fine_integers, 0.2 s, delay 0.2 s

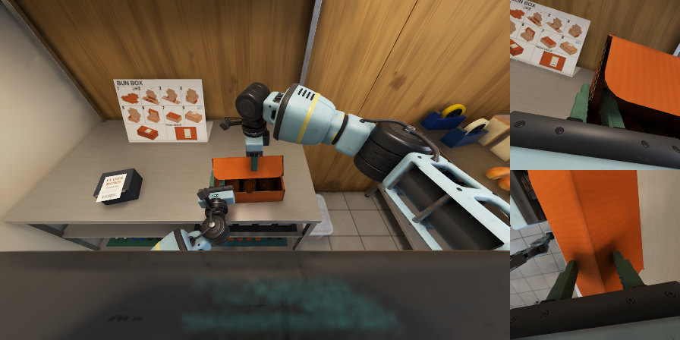R 496 2 1009, -1 0 -100, 100 2 -1, 55. L 490 136 944, 99 12 1, 12 -99 5, 18. Base. Head 0 50. Camera 103 0 1428, 64 0 -77, 0 -100 0
49628,182,100861,-21980,-22400,124,5526,49039,13591,94446,-21658,-1885,-22022,1824,0,0,0,-14,8737

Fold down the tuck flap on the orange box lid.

49689,275,100619,-21951,-22362,156,5406,46274,12951,94075,-21456,-2246,-21838,1807,7,-3,0,15,8731
